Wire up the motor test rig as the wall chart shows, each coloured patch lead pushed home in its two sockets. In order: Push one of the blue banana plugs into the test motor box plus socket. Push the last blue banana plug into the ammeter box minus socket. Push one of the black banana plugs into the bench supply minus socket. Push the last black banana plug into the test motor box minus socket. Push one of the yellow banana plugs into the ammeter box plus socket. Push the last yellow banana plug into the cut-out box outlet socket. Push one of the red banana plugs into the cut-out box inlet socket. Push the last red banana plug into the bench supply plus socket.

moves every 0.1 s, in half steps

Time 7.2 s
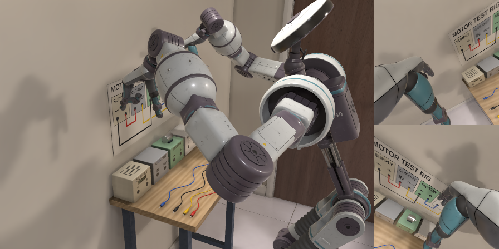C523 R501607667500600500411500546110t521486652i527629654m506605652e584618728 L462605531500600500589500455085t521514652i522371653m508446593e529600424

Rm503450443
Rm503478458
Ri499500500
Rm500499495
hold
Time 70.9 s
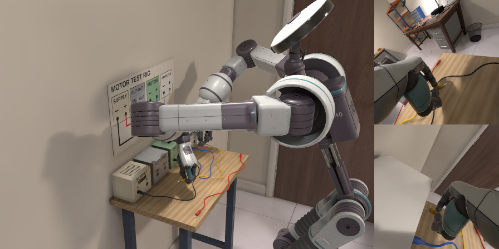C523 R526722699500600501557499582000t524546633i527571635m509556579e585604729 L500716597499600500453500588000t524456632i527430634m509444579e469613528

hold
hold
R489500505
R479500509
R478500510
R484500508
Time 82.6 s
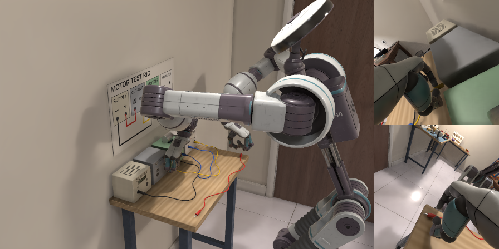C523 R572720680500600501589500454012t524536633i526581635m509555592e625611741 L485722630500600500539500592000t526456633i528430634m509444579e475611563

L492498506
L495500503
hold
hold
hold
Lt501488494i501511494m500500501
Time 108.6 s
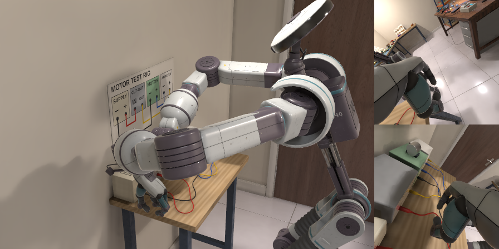C523 R492710608500600500561500579012t524536633i526581635m509555593e528611671 L470702522500600499411500545012t524465633i526419635m509446593e497604451

R542500544500510500500
R552500557500516500500
R566500569502522499500
R574500578501528497500
R580496584499532498500e564492592
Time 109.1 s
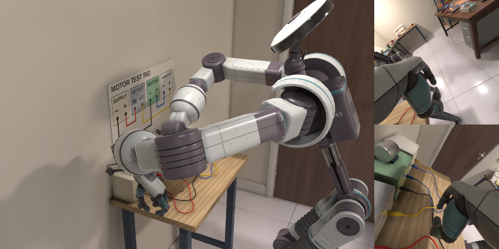C523 R506710623499600501573500568012t524536633i526581635m509555593e538611688 L470702522500600499411500545012t524465633i526419635m509446593e497604451

R582492587499536498500e572488594
R582486587501536497500e579486594
R581482585501536497500e586486589
R578478585501532497500
R576478581501528497500
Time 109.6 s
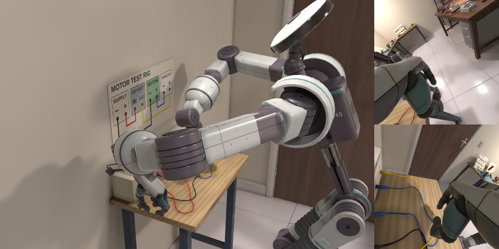C523 R527706646499600501590500543012t524536633i526581635m509555593e560607713 L470702522500600499411500545012t524465633i526419635m509446593e497604451

R569482571501522497500
R557484560501516497500
R544488548501510497500e558486536
R532490534
R517494518
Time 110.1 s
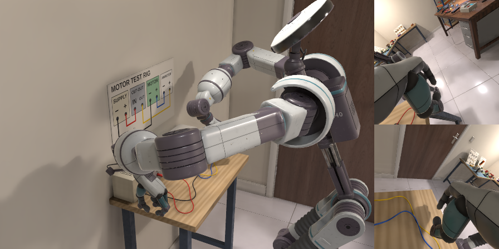C523 R541703660500600500595500531012t524536633i526581635m509555593e578604726 L470702522500600499411500545012t524465633i526419635m509446593e497604451

hold
hold
R500500500
hold
hold
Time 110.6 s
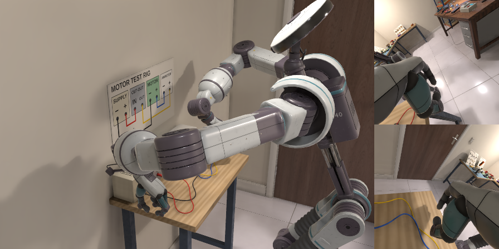C523 R542702661501600501595499531012t524536633i526581635m509555593e579603727 L470702522500600499411500545012t524465633i526419635m509446593e497604451

hold
hold
hold
hold
hold
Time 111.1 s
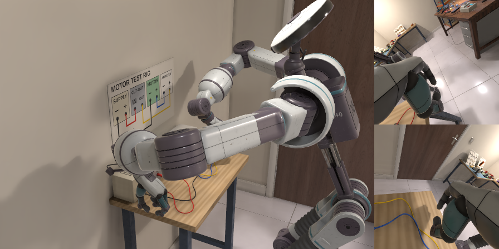C523 R542702661501600501595499531012t524536633i526581635m509555593e579603726 L470702522500600499411500545012t524465633i526419635m509446593e497604451

done
